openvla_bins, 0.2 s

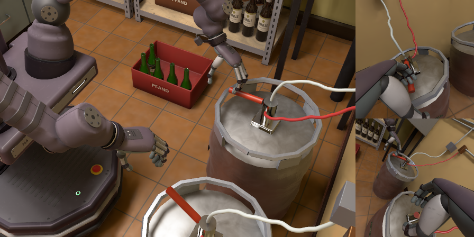R -93 111 1058, 8 67 74, 89 -38 25, 50, tips 15 9 140, 21 74 140, 4 75 140, -13 75 136, -27 78 121. L 159 -118 1461, -13 82 56, -87 -36 33, 78, tips 15 6 140, 21 -90 141, 4 -86 140, -13 -88 136, -27 -93 121. Camera 1636, 0 -64 -77

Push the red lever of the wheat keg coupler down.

128 128 128 128 128 128 111 128 128 128 128 128 128 128 128 128 128 128 128 128 128 128 128 128 128 128 128 128 176 128 128 128 128 128 128 128 126 128 128 128 128 128 128 128
